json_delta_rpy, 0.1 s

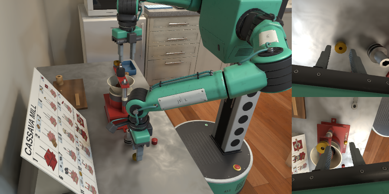R 594 125 241, 2 1 -100, -94 -33 -2, 41. L 621 454 35, 0 -1 -100, 4 -100 1, 42. Camera 773 1030 655, -24 -80 -55, -97 26 5

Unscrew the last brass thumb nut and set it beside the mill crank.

{"right": {"position": {"x": 7.6, "y": -3.4, "z": 0.1}}, "left": {"position": {"x": 0.2, "y": -0.7, "z": 0.2}}}
